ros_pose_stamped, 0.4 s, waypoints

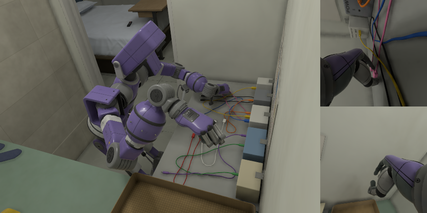R 606 -368 447, 46 -6 -89, 78 -45 43, 10, tips 17 29 107, 18 65 108, 7 43 74, -10 41 66. L 449 476 12, -31 70 -64, -90 -44 -5, 18, tips 14 -24 124, 16 -70 126, 6 -44 74, -10 -40 66. Base. Camera 724 -865 1015, -39 68 -62, 91 38 -15
right_pose: {position: {x: 0.6065, y: -0.3679, z: 0.4475}, orientation: {x: 0.832, y: 0.502, z: 0.186, w: 0.146}}
right_gripper: {position: 0.0101}
right_thumb: {thumb_x: 0.0175, thumb_y: 0.0289, thumb_z: 0.1067}
right_index: {index_x: 0.0175, index_y: 0.0649, index_z: 0.1076}
right_middle: {middle_x: 0.0066, middle_y: 0.0433, middle_z: 0.0744}
right_ring: {ring_x: -0.0103, ring_y: 0.0406, ring_z: 0.0657}
left_pose: {position: {x: 0.4492, y: 0.4761, z: 0.0123}, orientation: {x: -0.775, y: 0.470, z: 0.345, w: 0.242}}
left_gripper: {position: 0.0179}
left_thumb: {thumb_x: 0.0138, thumb_y: -0.0238, thumb_z: 0.1239}
left_index: {index_x: 0.0155, index_y: -0.0698, index_z: 0.1256}
left_middle: {middle_x: 0.0061, middle_y: -0.0435, middle_z: 0.0739}
left_ring: {ring_x: -0.0099, ring_y: -0.0400, ring_z: 0.0661}
base: {forward: 0.0000, left: 0.0000, turn_left: 0.000}

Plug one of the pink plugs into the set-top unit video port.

right_pose: {position: {x: 0.6068, y: -0.3676, z: 0.4476}, orientation: {x: 0.832, y: 0.502, z: 0.186, w: 0.147}}
right_gripper: {position: 0.0103}
right_thumb: {thumb_x: 0.0174, thumb_y: 0.0281, thumb_z: 0.1063}
right_index: {index_x: 0.0174, index_y: 0.0655, index_z: 0.1081}
right_middle: {middle_x: 0.0066, middle_y: 0.0433, middle_z: 0.0746}
right_ring: {ring_x: -0.0103, ring_y: 0.0407, ring_z: 0.0649}
left_pose: {position: {x: 0.4492, y: 0.4764, z: 0.0119}, orientation: {x: -0.775, y: 0.470, z: 0.345, w: 0.243}}
left_gripper: {position: 0.0071}
left_thumb: {thumb_x: 0.0149, thumb_y: -0.0318, thumb_z: 0.1248}
left_index: {index_x: 0.0154, index_y: -0.0609, index_z: 0.1257}
left_middle: {middle_x: 0.0063, middle_y: -0.0436, middle_z: 0.0739}
left_ring: {ring_x: -0.0099, ring_y: -0.0403, ring_z: 0.0657}
